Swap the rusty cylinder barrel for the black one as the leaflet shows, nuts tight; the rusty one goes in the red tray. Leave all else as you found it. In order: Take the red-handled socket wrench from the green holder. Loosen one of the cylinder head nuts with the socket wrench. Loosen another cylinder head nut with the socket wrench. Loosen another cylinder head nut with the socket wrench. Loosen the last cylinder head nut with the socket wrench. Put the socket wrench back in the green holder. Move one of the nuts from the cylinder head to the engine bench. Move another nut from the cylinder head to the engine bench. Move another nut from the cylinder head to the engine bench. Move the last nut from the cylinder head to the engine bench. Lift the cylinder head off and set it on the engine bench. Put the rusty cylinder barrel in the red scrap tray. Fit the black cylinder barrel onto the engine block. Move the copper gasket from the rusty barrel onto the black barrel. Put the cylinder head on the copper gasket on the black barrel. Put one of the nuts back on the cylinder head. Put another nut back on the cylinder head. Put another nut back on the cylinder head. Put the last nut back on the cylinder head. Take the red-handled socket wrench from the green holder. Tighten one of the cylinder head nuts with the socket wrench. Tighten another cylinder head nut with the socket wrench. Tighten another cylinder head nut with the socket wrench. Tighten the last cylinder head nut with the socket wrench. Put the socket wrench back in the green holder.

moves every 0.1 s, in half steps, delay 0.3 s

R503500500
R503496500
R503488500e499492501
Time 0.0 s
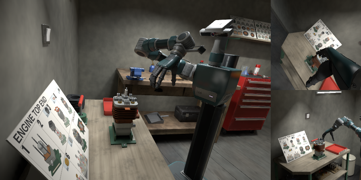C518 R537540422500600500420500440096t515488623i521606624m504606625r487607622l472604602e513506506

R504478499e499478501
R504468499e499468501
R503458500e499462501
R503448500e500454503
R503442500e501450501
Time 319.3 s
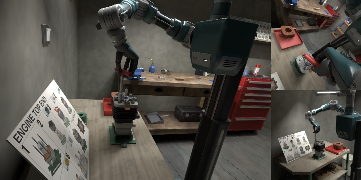C518 R487532414491600495572509568003t516536625i521552625m504555625r487548621l472552609e496457470

Ri500494498l502498499
hold
R503500500t496509497i500496499r501500500
Rt499503499i499499500m500499500r501500500l500499500
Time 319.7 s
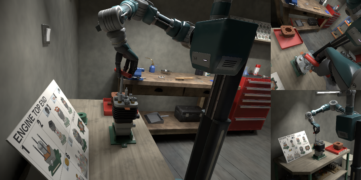C518 R488533414491600495572509568003t516536625i521552625m504555625r487548621l472552609e496458470

Rt500499500i499500500m500501500r500501500l499501500
Rt500499500i500501500m500502500
Rt500499500i500502500m500502500r499502500l500502500
Rt500498500i500503500m500503500r500503500l500503500
Rt499495499i500508499m500506500r500508500l501506500
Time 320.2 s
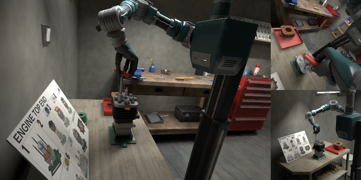C518 R488533414491600495572509568006t517534625i521554626m504557625r488549621l471553609e496458470

Rt499490500i500513500m500511501r500515500l500514500
Rt499488499i500516500m500514500r500518500l500518500
Rt499491500
Rr500510500l501509500
Rt500499500i500502500
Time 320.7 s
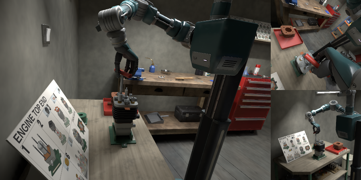C518 R487533414491600495572509568023t516527625i521564625m503565625r487560621l472563609e496458470

Ri500501500
hold
R504496496497498500500
R512486486476496507500
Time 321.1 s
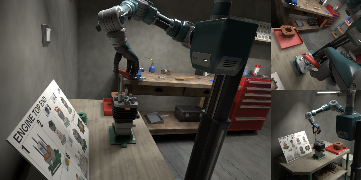C518 R487533414491600495572509568038t515520624i521573625m503573625r487573621l473576609e496458470

R520476475453492512500
R527470474440490516500e505480589
R526472475443490516500e508486586
R516482482463494511500
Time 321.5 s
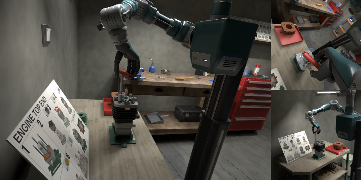C518 R489531411488597479570523568038t515520624i521573625m503573625r487573621l473576609e496456477

R507492490484498504500
hold
hold
hold
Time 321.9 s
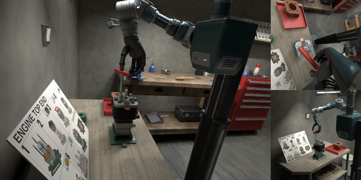C518 R492526407482586453564547561038t515520624i521573625m503573625r487573621l473576609e497453488

hold
hold
R503500500
hold
